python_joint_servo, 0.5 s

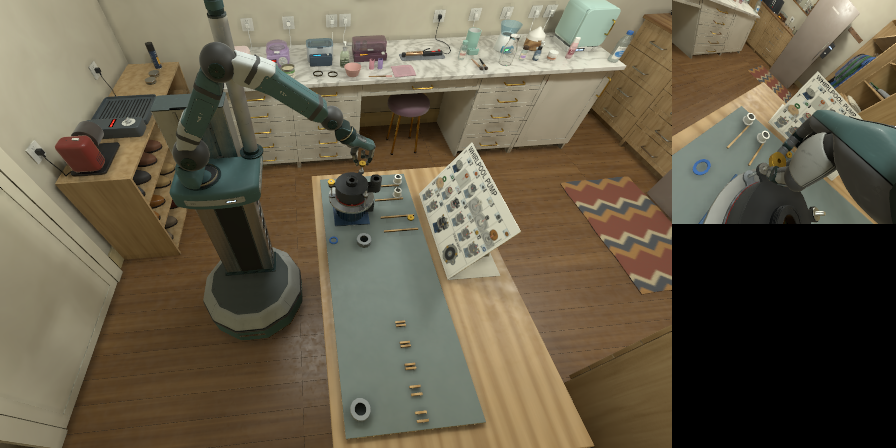R joints -90 24 104 14 0, 49 588 1100, 0 1 -100, 1 100 1, 11, tips 16 29 124, 15 64 126, 6 45 62. Torso joints 720. Base. Camera 985 396 1921, -62 6 -78, 10 99 0
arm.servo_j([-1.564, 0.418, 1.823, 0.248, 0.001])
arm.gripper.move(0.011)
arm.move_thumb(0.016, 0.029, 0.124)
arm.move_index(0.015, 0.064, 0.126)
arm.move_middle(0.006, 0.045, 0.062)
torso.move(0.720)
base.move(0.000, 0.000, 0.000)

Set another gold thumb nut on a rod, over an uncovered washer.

arm.servo_j([-1.564, 0.426, 1.830, 0.234, 0.001])
arm.gripper.move(0.000)
arm.move_thumb(0.016, 0.042, 0.120)
arm.move_index(0.017, 0.051, 0.122)
